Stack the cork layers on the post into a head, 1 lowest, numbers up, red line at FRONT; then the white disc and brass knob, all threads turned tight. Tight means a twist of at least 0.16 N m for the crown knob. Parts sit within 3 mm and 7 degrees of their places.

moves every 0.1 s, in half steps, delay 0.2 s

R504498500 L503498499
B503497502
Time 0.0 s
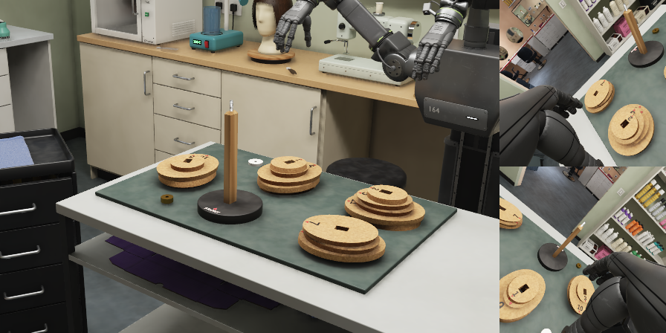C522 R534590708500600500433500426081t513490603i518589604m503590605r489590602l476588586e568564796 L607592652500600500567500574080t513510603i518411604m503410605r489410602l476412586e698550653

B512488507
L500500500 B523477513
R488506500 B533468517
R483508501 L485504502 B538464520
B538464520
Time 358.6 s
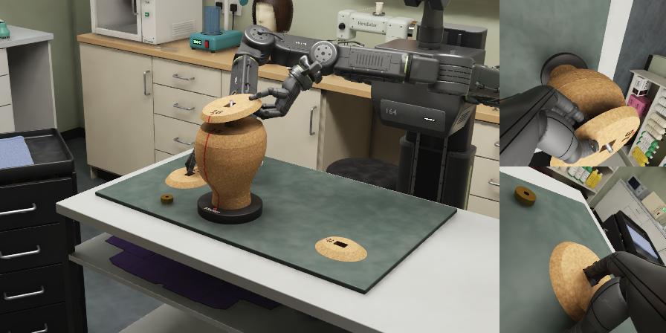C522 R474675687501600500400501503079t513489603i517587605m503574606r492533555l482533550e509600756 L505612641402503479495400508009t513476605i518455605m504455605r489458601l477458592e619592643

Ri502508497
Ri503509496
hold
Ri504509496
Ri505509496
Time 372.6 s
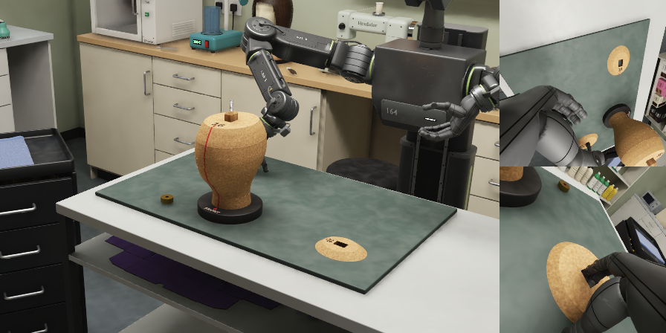C522 R503675697502600500401502486075t513489603i518585606m504570606r492533555l482533550e510596767 L601613622401500512500400500045t513490604i517432605m503431606r490431602l477430592e714610635

Ri500498501
Ri498500500
Ri497508497
Ri497513495
Ri499511497
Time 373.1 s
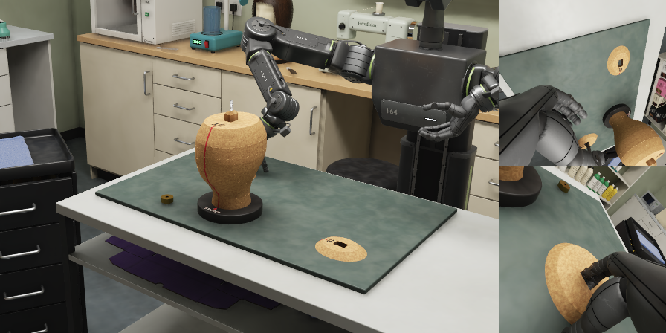C522 R503675697502600500401502486072t513489603i518579607m504568606r492533555l482533550e510596767 L601613622401500512500400500045t513490604i517432605m503431606r490431602l477430592e714610635

Ri501508497
Ri503509497
Ri506513495
R501496503i508511496 L492500502498504499500
R501490503i509511495 L477502502497510501500
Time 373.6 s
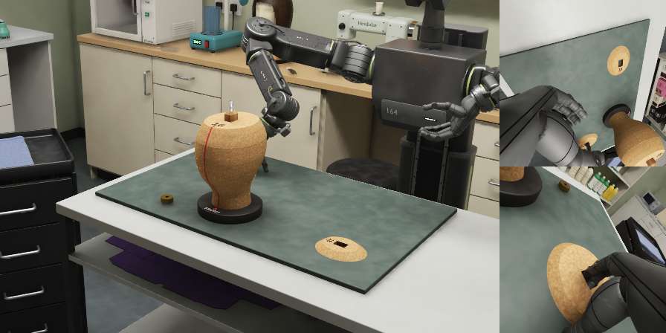C522 R503675698502600500401502485075t513489603i516586605m504568606r492533555l482533550e510596767 L601613622401500512500400500045t513490604i517432605m503431606r490431602l477430592e714610635

R506476499500494500500i508511496 L448508500496522502500
R517458496500486500500i506508497 L417512497497536505500
R535438489500472500500i502502500e509476520 L383518498497552505500e374506438
R557426481499456502500i500499501e511470524 L356522497496564507500
R577416475499440502500i497500500e513468525 L341524497495570508500
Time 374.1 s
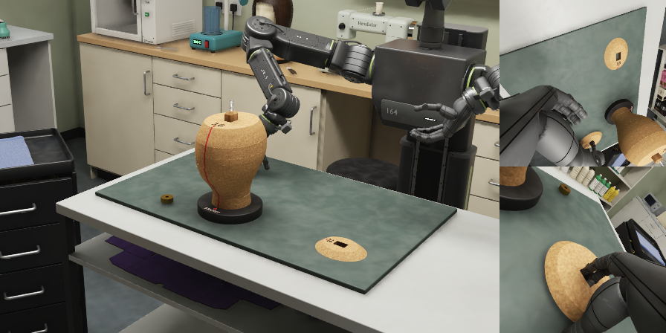C522 R506669697502600500402502479077t513489603i520586605m505571607r492533555l482533550e511594769 L590615621404499529502400501045t513490604i517432605m503431606r490431602l477430592e702610628

R594412471499426502500i496504498m499494499e512472529 L341524497494568510500
R601410467499418502500i495509497m499494499e508484524 L361522500496560510500
R602410462499414502500i497512495m500494499e507484519 L389516504497546508500
R595410451497414501500i500509497m500492499e503490502 L426510505499532506500
R580412437497414501500i504507498m500491499e501488487 L459504505
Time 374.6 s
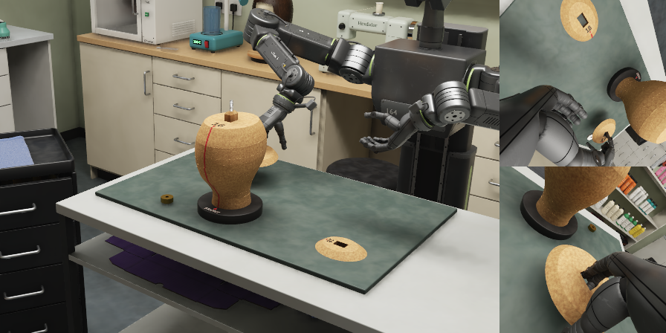C522 R521654691500600501420501441074t513489603i514585605m503567606r492533555l482533550e513589774 L563619621424496565507400502045t513490604i517432605m503431606r490431602l477430592e665613621

R561414418496412500500i508503500e502480471
R543418402496412500500i508502500
R530418389496412500500i508503499
R520420381496414500500i508508497
R515420377494414499500i506512496
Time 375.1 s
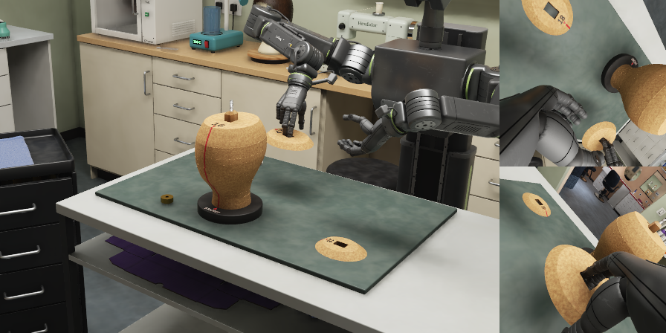C522 R534638677500600500467500406072t513489603i518581607m504565607r492533555l482533550e514584768 L556620622432495573509400502045t513490604i517432605m503431606r490431602l477430592e657614622

R514424379492416497500i502512496
R514430391492424497500i499512496
R512442409494436499500i496511497
R511458434494454499500i494507498
R507474459496470500500i495503499
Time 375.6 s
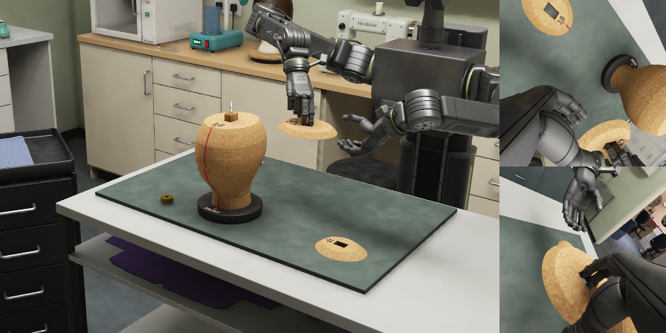C522 R537622652501600499527498404073t513489603i517583605m504566607r492533555l482533550e515584748 L556620622431495573509400502045t513490604i517432605m503431606r490431602l477430592e657614622

R506486480i499505498
R503492492498492499500i504505499m500492498
Ri508504500m500492499
Ri508503500m500491498
Ri508505499
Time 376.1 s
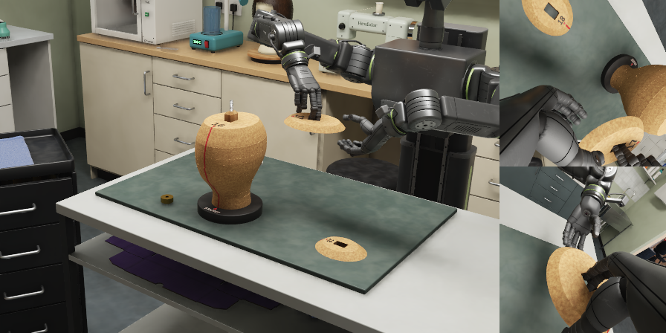C522 R538619646502600497539497408071t513489603i514581606m503563606r492533555l482533550e516585742 L556620622431495573509400502045t513490604i517432605m503431606r490431602l477430592e657614622

Ri509512496m500492498
Ri507515496
Ri503515496
Ri499515495
Ri496515495
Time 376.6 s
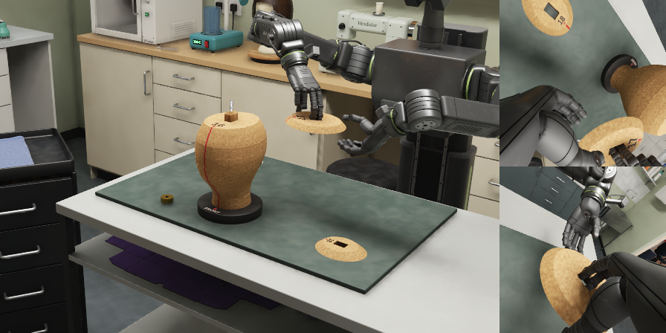C522 R538619646502600497540497408070t513489603i520580607m504564607r492533555l482533550e516585741 L556620622431495573509400502045t513490604i517432605m503431606r490431602l477430592e657614622

Ri495515494
Ri497513495
Ri501514495
Ri506514495
Ri509514495 Lt500497500i500502500m500503499r500502500l500501500
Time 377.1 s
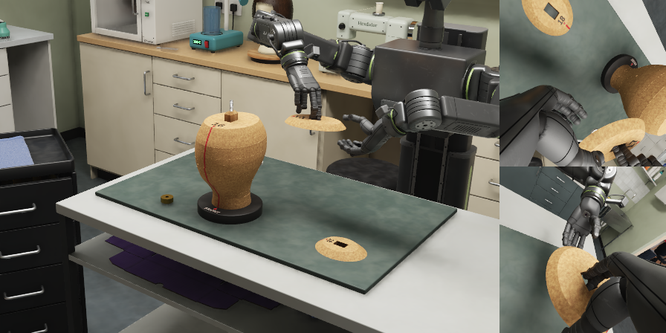C522 R538619646502600497540497408073t513489603i513584605m503565607r492533555l482533550e516585741 L556620622432495573509400502045t513490604i517432605m503431606r490431602l477430592e657614622

Ri510514495 L496500507496500502500t500494500i500505500m500505499r500505500l500503500
Ri510514494 L489498514491500506500m500505500l500503500
Ri510514494 L477498526489500510500i500505500m500504500r500505500l500503500e490498501
Rm499490498 L469498535486500510500t500496500i500504500m500504500r500505500l500503500e485494502
Ri507512495m499489498 L467498538489500510500i500504500m500505500r500505500l500503500
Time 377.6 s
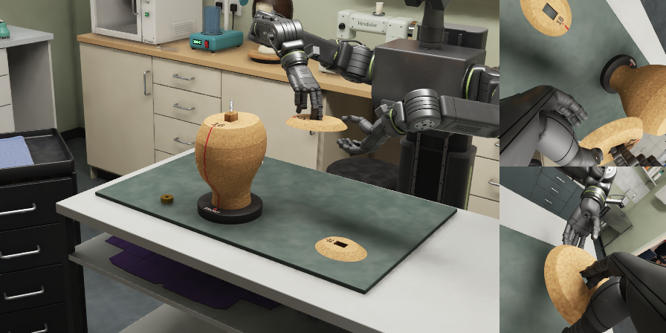C522 R538619646502600497540497408074t513489603i518585606m504567608r492533555l482533550e516585741 L555620623432496573511401504036t513485604i517436605m503436605r490435602l477433592e657614622

Ri504512495 L471498536t500497500i500504500m500505500r500505500l500503500
Ri501512495 L480498525496500502500t499497500i500504500m500504500r500505500l500503500
Ri499513495 L488498516t499497500i500504500m500505500r500505500l500503500
Ri497512495 Lt500497500i500504500m500505500r500505500l500503500
Ri497512495 Lt500497500i500504500m500505500r500505500l500503500
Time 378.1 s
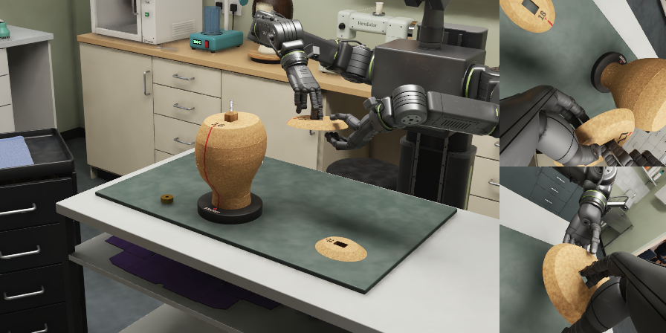C522 R538619646502600497540497408075t513489603i518585606m504568608r492533555l482533550e516585741 L548620629432497573516402510025t513480604i517443605m503443605r490444602l477437592e654613622

Ri499513494 Lt500496500i500504500m500505500r500505500l500504500
Ri503514494 Li500504500m500505500r500505500l500504500
Ri507514494 Lt500496500i500504500m500505500r500505500l500504500
Ri510512495 Lt500496500i500504500m500505500r500505500l500505500
Ri510513495 Lt500496500i500504500m500505500r500505500l500505500
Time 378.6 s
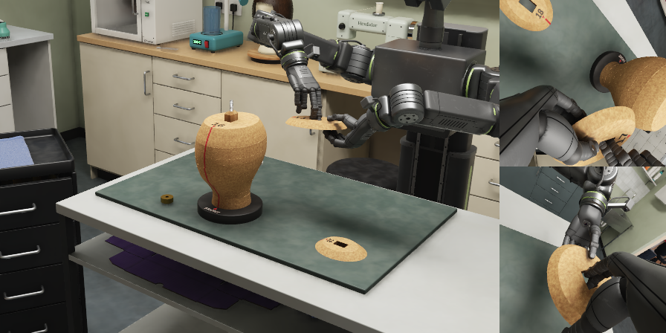C522 R538619646502600497540497408076t513489603i515587605m504568608r492533555l482533550e516585741 L548620629432497573516402510013t513476604i517449605m503451605r490451602l477443592e654613622

Ri510512495 Lt500501500i500504500m501500500r500505500l500506500
Ri510513494 Lt500499500i501500500m501501499l500507500
Ri509511496 Lt501493498i500502499m501502498r500501499l500508500
Rm498489498 Lt502486496i500504498m500504498r500502499
Ri507511495m498489498 Lt502483495i499506498m500504499
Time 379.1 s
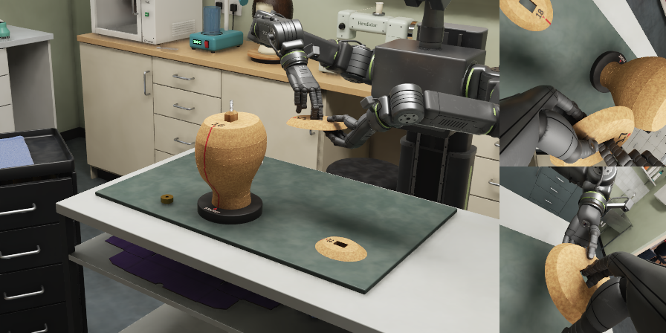C522 R538619646502600497540496408076t513489603i519587605m505569608r492533555l482533550e516585742 L548620629432497573516402510011t512476605i518451605m504453605r489455603l477452592e654613622

R502500504500502500500i503508497m499491499 Lt502485496
R505500508500510500500i502503499m499497500e503488507 Li500507498m500505498r501503499
R506500513500518500500i500501500m500501500 Lt501487496i500508497
R509498520500528500500t500499500m500501500 Lm500506497
R510498522500532500500t500498499i500502499m500501499
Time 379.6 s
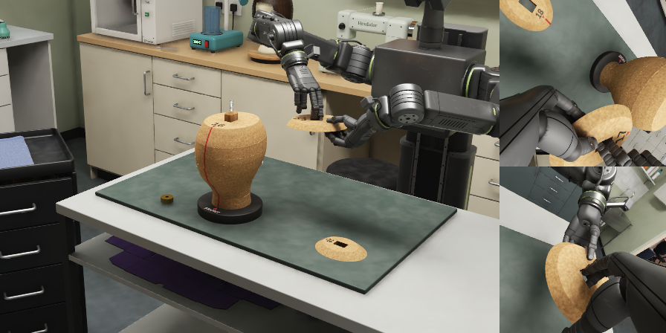C522 R538619647502600497535496407077t513489603i518587605m505571608r492533555l482533550e516584743 L548620629432497573516402510008t513473604i518451605m503453605r490455603l477455592e654613622

R507498519500528500500t500497499i500502499m500500499
Rt500497499m499502499
R503500507t500499500i501501500m499507498
Rt500502501m499511497
Rm499514496
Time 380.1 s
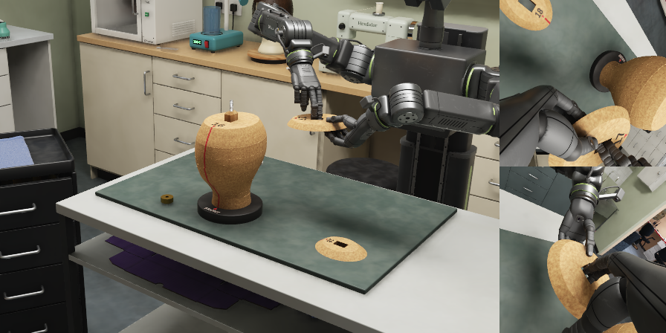C522 R539619650502600497521496402081t513486602i519590604m506579607r492533555l482533550e517580747 L548620630432497573516402510008t513473605i517451605m503453605r490456602l477455592e654613622

Rm499512497
Rm500503500
Rt500501500
Ri501498501m501498501 Lt499486495m501504498
R502496501
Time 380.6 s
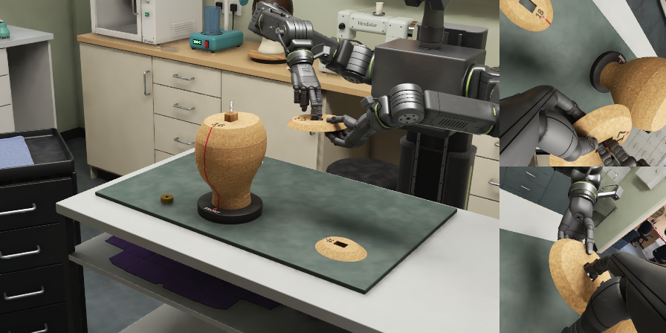C522 R539619650502600497520496402081t513489603i519591604m505592604r492533555l482533550e517580747 L548620629432497573516402510008t513473605i517451605m503454605r490456602l477455592e654613622

R503490502
R502482504
R502472504499502502500
R499462509499504502500 L501496503
R495452516502508501500 L498494503500496500500
